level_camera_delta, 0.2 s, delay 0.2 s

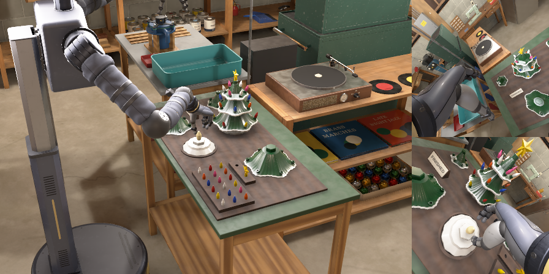R -29 1129 1939, 0 100 0, 70 0 72, 44, tips 15 18 124, 24 76 125, 6 77 125, -10 40 66, -21 39 59. L -147 729 2264, 0 100 0, -94 0 -35, 96, tips 15 12 123, 21 -106 124, 4 -106 125, -13 -107 122, -28 -104 102. Base. Camera 2037, 0 52 86, 100 1 0

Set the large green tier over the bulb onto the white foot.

R567486471500524500502t500499500i500501500m500501500r500500500l500500500 L500500500 B500500500
